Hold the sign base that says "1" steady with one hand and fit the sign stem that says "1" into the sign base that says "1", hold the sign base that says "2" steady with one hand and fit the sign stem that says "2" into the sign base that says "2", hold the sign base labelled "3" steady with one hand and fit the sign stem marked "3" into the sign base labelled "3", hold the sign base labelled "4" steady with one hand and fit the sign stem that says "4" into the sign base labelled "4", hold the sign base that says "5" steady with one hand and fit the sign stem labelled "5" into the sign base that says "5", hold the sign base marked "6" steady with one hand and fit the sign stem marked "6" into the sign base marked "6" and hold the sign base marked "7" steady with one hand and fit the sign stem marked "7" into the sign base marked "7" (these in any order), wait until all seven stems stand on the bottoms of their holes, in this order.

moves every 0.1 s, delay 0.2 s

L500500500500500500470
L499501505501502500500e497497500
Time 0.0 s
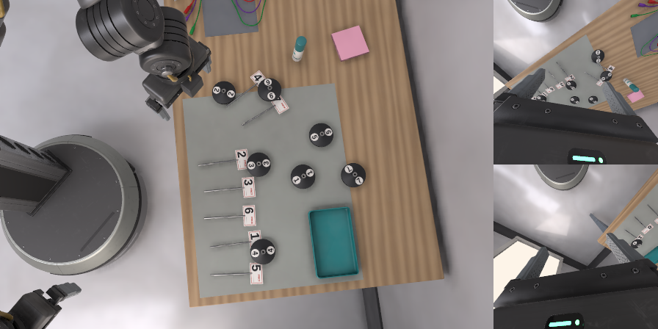C581 R417685214500600500563500578110e362604184 L471692315500600500563500578110e438610367

L497503512503506499500e492492501
L495506522506511498500e486486501
L492509531508515497500e483485503
L492510537509517496500
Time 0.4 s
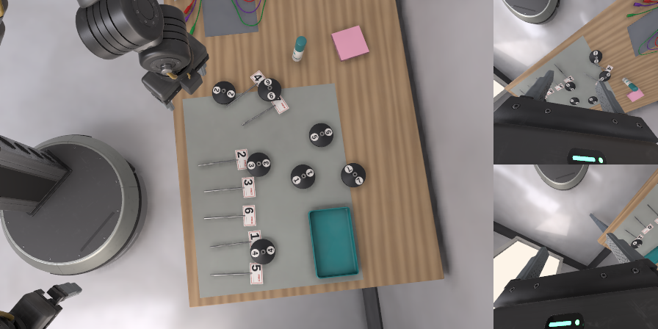C581 R417685214500600500563500578110e362605184 L471693318501600502567498574080e437609367

L492510538509518496500e485496512
L493510538510518497500e485493508
L493511538510519497500e485493508
L493510537510518497500e487500512
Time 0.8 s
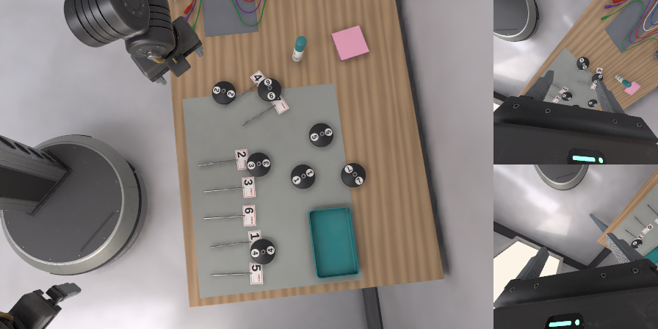C581 R417685214500600500563500578110e362604184 L467697332507599513582487556080e431605370

L492510536510518496500e487503514
L494510535510518496500e486497508
L496510532510518496500e488497507
L498511529510518497500e493504509
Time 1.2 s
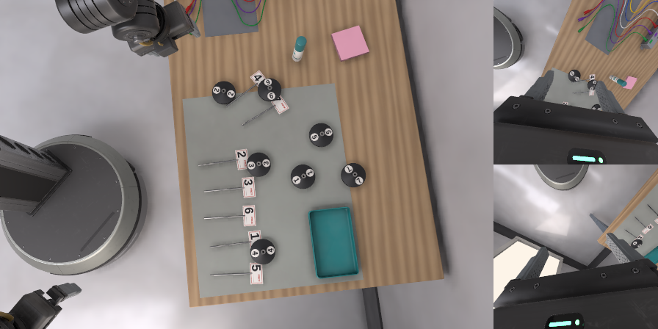C581 R417685214500600500563500578110e362605184 L465701347516596523592477532080e425605375

L500512525510518497500
L502512522510518497500
L504512519510518496500e500505505
L506512517510519496500e502503501
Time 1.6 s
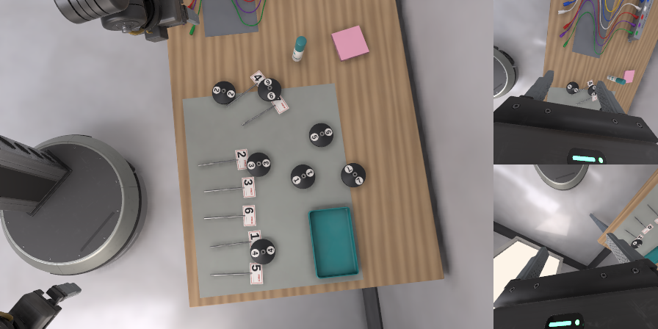C581 R417685214500600500563500578110e362605184 L464706358527591530595470505080e421606379

L508512513510519496500
L510513509510518496500
L512514506510518496500
L515514504510518497500
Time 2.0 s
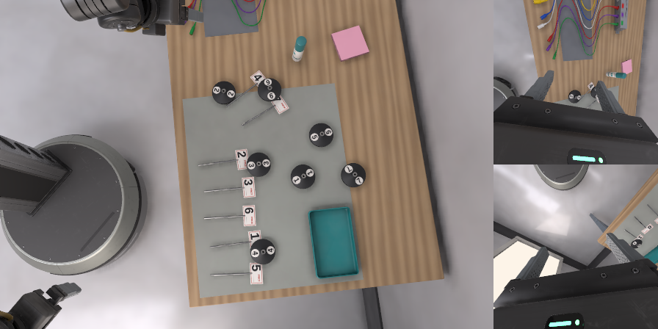C581 R417685214500600500563500578110e362604184 L466710363538586533592467480080e422608381

L516515500510518497500
L518515496509518496500
L519515493509518496500
L522515490509519496500
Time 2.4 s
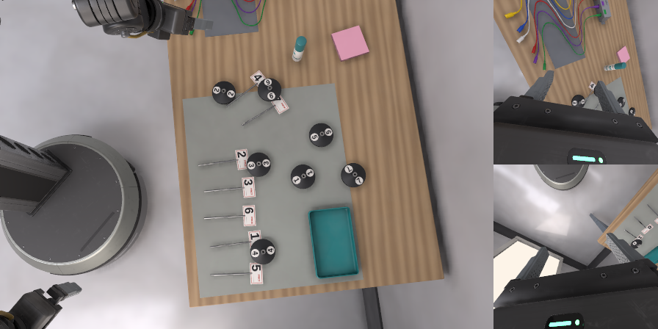C581 R417685214500600500563500578110e362604184 L472716365551579534581468451080e427617384

L523516487510519496500
L526517483510518496500
L527517481510518496500
L528517479509518496500
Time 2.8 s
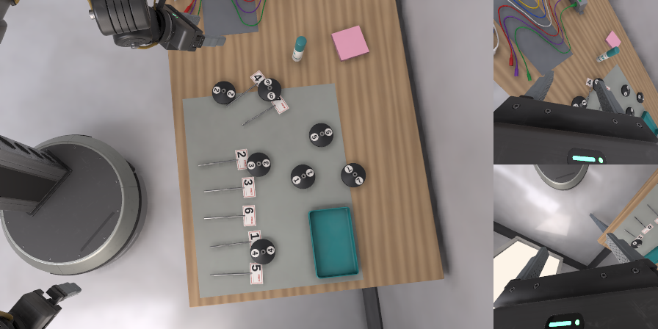C581 R417685214500600500563500578110e362604184 L481723361563572528564473428080e432629387

L528517478509519496500
L527517477509519496500
L528517477510519496500
L528516476509518497500
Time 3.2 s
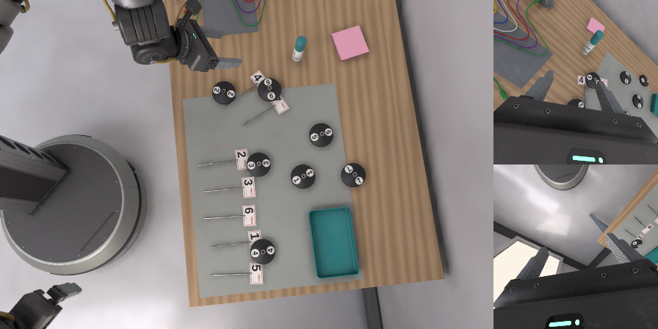C581 R417685214500600500563500578110e362604184 L493730353572566521543481412080e436643389

L528516476509518497500
L527516477509519496500
L526516478509519496500
L523516483507515496500
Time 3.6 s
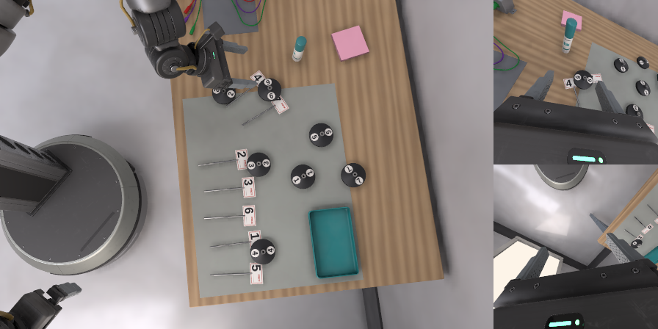C581 R417685214500600500563500578110e362604184 L503737344578561511520492402080e437652390

L518517488503509498500
L511514494501504499500
L505506497
L501501499
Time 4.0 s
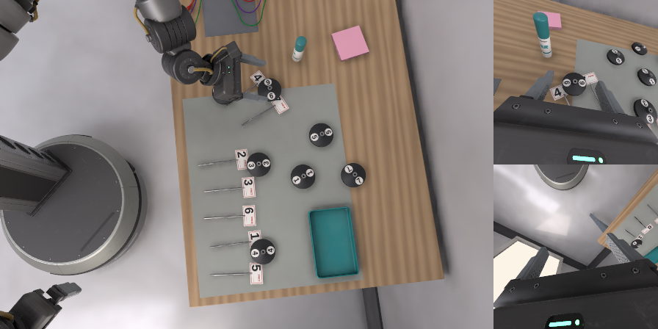C581 R417685214500600500563500578110e362604184 L512744339582558502503500400080e439660389

hold
hold
L505508500500500500496
L510516499
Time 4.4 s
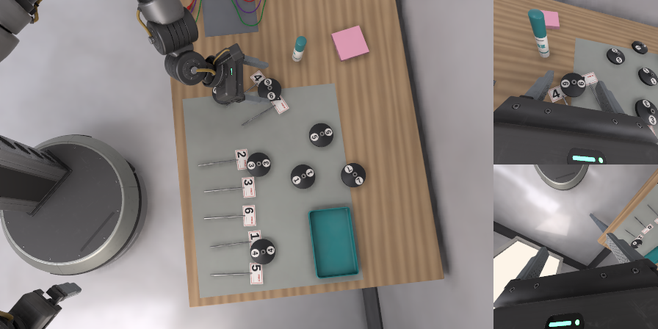C581 R417685214500600500563500578110e362604184 L513745338582557502502500400080e440662389

L511521499
L509518499
L505513500
L501508500
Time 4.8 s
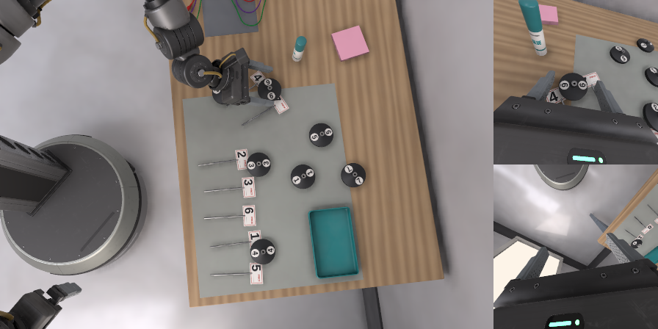C581 R417685214500600500563500578110e362604184 L516750338582558502502500400076e441667388

L499504500
hold
hold
L500500500500500500460
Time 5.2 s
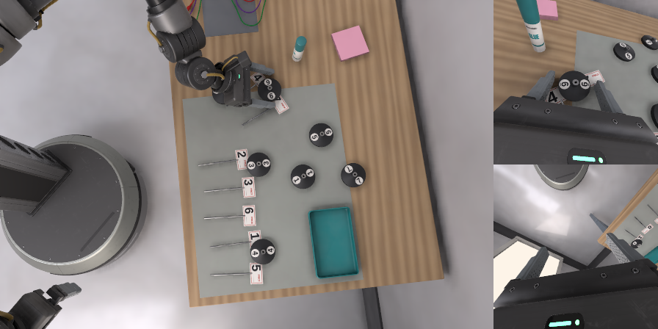C581 R417685214500600500563500578110e362604184 L517754338582558502502500400076e441671387

L500500500500500500460
L500500500500500500460
hold
L500499500500500500460
L500499500500500500490
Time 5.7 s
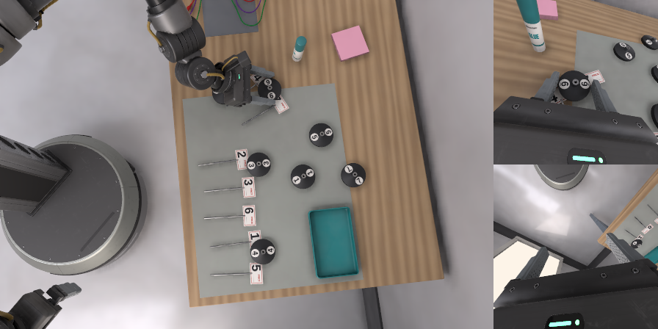C581 R417685214500600500563500578110e362604184 L517754338582558502502500400060e441671387

L500499500500500500490
L500499499500500500490
hold
hold
hold
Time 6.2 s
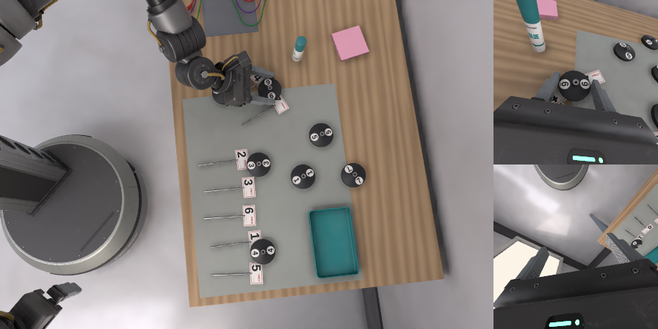C581 R417685214500600500563500578110e362604184 L517754338582558502502500400059e441671387

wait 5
L499499500
hold
hold
hold
L505489501
L512482502
L528483503
L538495504
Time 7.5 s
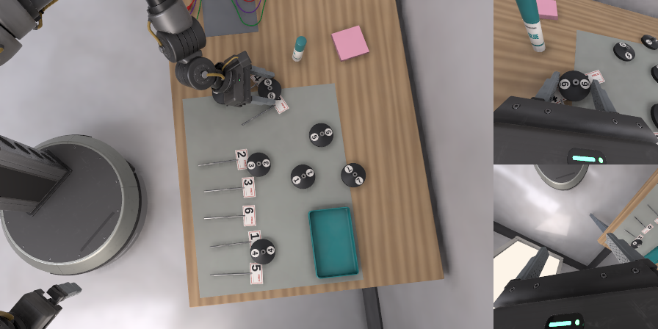C581 R417685214500600500563500578110e362604184 L517754338582558502502500400059e441670387

L534507503
L520514502500500499500
L507513501
L501507500
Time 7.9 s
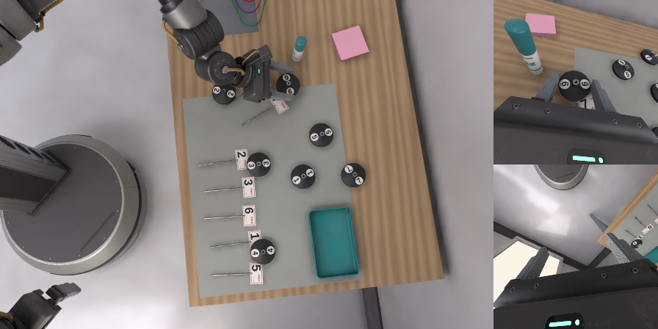C581 R417685214500600500563500578110e362604184 L528749340582558502502500400059e443673386

L499501500
hold
hold
hold
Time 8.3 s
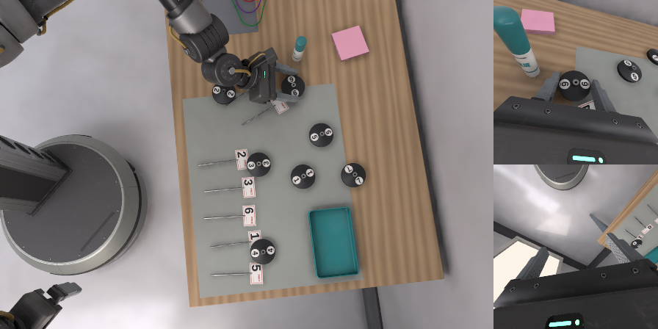C581 R417685214500600500563500578110e362604184 L531754340582557502502500400059e443676385

L500500500500500500517
hold
hold
hold
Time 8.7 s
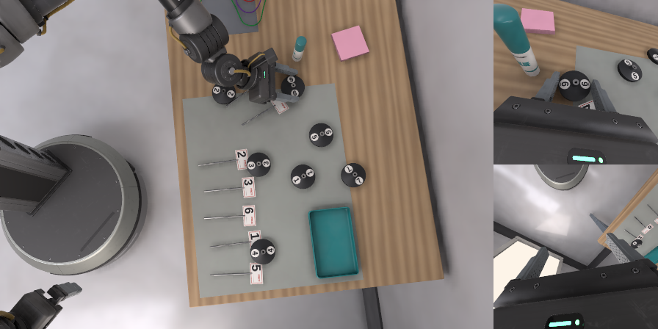C581 R417685214500600500563500578110e362604184 L531754340582557502502500400059e443676385

R501501501501502500460 L496494499
R504504503504505501460e501501500 L491484499
R508507506507509502460e503506498 L484479491499500503500
R511510508510512502460e508514493 L477482478499500509500
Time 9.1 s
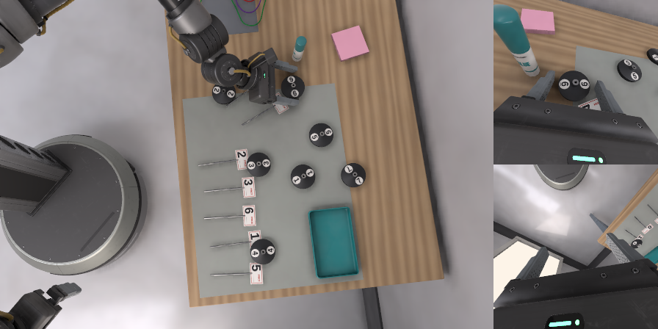C581 R417685214500600500564500577110e362605184 L531754340582557502502500400076e443676385

R513512510512514502460e511521487 L472489465499499515500
R515513509513515503460 L471495457499498519500
R516514510513516503460 L470499452499498521500
R516513510513516503500 L470501452500498521500
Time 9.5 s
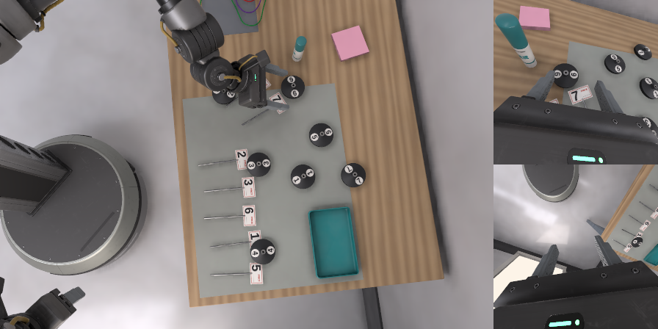C581 R421688218498599512574493567062e365609182 L523747333576565501502499400076e444672385

R514511510512514502500 L472500457500498519500e529526453
R511509508510511502500 L477500464500498516500e527505459
R508507506508509501500 L482499471500498513500e524483468
R507505505507508501500 L483500475500499512460e520477474
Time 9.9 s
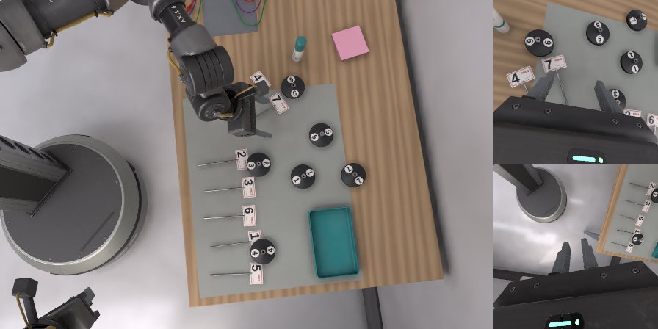C581 R427693221498596528586488550022e369619177 L513747317559581501504498400076e453684371

R509507506508509501500 L480499472500499513460e520472471
R512508508509512502500 L476500464499499516460e521470462
R515511509511514503500 L473498457499498518468e521471456
R516512509512515503500 L470498454500498520500e518478454
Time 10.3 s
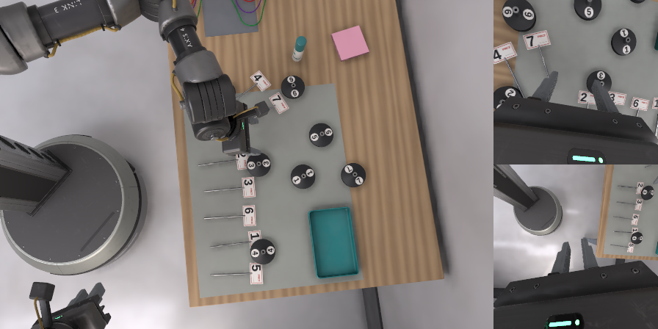C581 R431696224500592539592485536022e370626173 L505747304542591501507498400058e461676360

R516512510513515503500 L468498453499498520500e516479452
R516512510513516502500 L468498453499498520500e513478453
R516511510513516502500e500523490 L473500460499498517500e508479459
R517510510513516502500e500534488 L482506473499499512500e505487470
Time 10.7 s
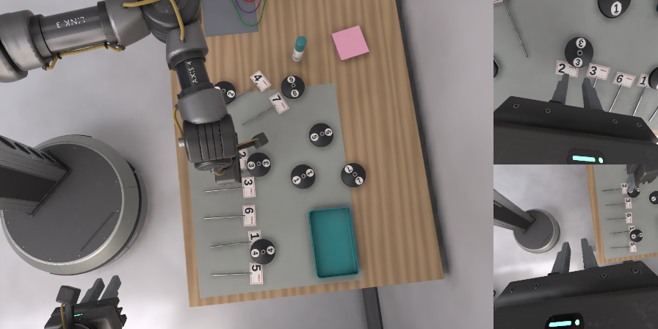C581 R437700228505585553598485515022e372637169 L494746286518598501510499400026e469667343

R517511509513516503500 L491510486500500507500e503494483
R517512510513516503500
R518511509513515502500
R517511510513515502500 L499500501
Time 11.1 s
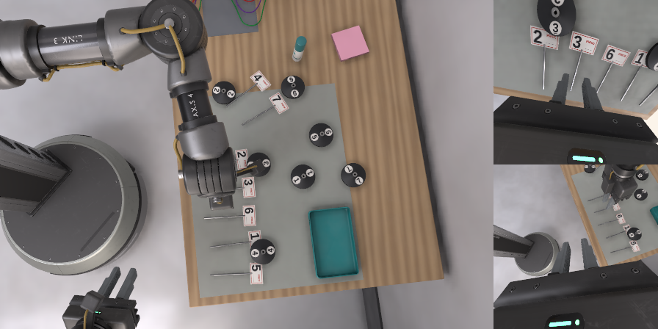C581 R443705232515575565599488491022e373650164 L486748275501600500511500401026e471661330

R517510508513516502500
R517511508513516503500
R517512508513516503500
R518511508513516503500
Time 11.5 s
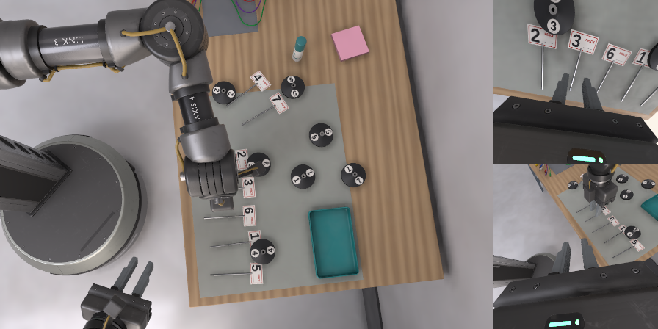C581 R449709235525565572596495472022e372663162 L486748274500600500511500401026e471661329

R518511508513516502500
R518511508513516502500
R517511508513516503500
R517511507513516503500
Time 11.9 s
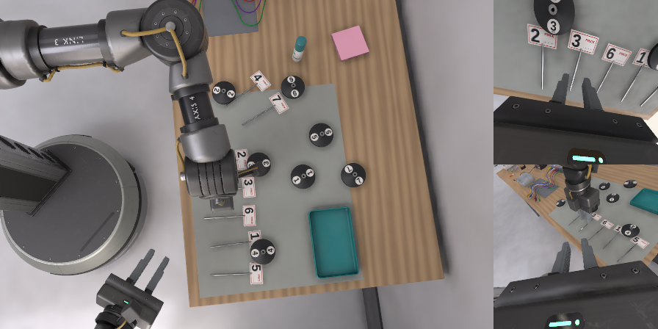C581 R457714238540552575586507449022e371677162 L486748274500600500511500401026e471661329

R518511507513516503500
R518512507513516502500
R518511506513516502500
R516511506512515503500
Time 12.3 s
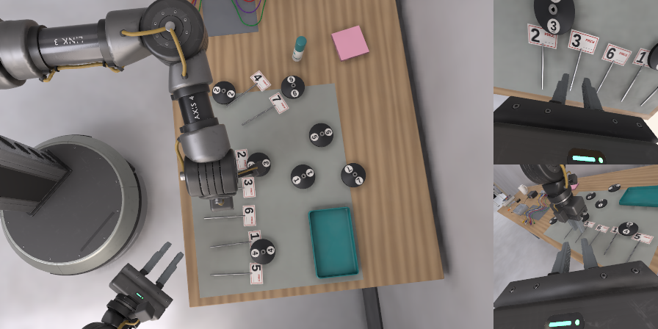C581 R464718241554541573573521435022e370690164 L486748274500600500511500401026e471661329

R515509505511514502500
R512508504508511502500
R508506502506507501500
hold
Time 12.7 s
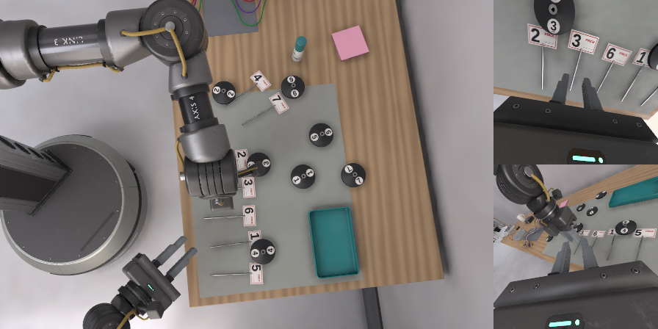C581 R471722244567532567558535426022e368701170 L486748274500600500511500401026e471661329

R500501501501501500500
R499499500
hold
hold
